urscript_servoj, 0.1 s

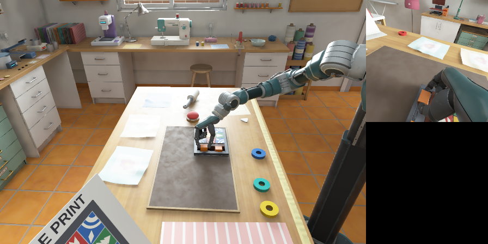R joints -46 33 48 108 53 -43 39, 300 -541 52, 40 27 -88, 57 -82 1, 14, tips 15 26 124, 15 66 125, 7 45 63, -10 42 56, -22 42 51. Torso joints 777. Base. Camera 1010 -97 702, -66 -52 -54, -61 79 -2
servoj([-0.8040, 0.5752, 0.8293, 1.8856, 0.9314, -0.7531, 0.6854])
rq_move(218)
set_thumb([0.015, 0.026, 0.124])
set_index([0.015, 0.066, 0.125])
set_middle([0.007, 0.045, 0.063])
set_ring([-0.010, 0.042, 0.056])
set_little([-0.022, 0.042, 0.051])
set_torso([0.777])
set_base([0.000, 0.000, 0.0000])

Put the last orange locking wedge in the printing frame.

servoj([-0.7963, 0.5710, 0.8149, 1.8681, 0.9286, -0.7365, 0.6739])
rq_move(254)
set_thumb([0.015, 0.028, 0.123])
set_index([0.015, 0.065, 0.125])
set_middle([0.007, 0.044, 0.063])
set_ring([-0.010, 0.042, 0.057])
set_little([-0.021, 0.042, 0.051])
set_base([0.000, 0.000, 0.0003])
